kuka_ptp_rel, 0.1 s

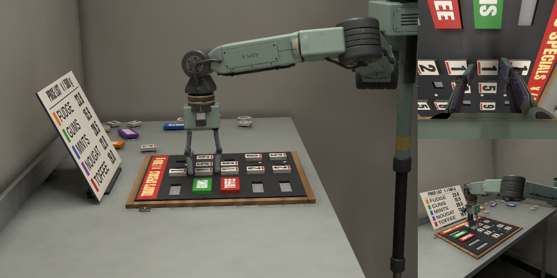R joints -73 108 97 97 73 81 -107, 703 223 36, 0 0 -100, 100 -7 0, 49. Torso joints 619. Base. Camera 742 1831 485, -3 -97 -23, -100 4 -4

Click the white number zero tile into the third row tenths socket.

PTP_REL {A1 -0.03, A2 0.39, A3 -0.40, A4 -0.18, A5 -0.45, A6 0.41, A7 0.14}
GRIP(56.2)
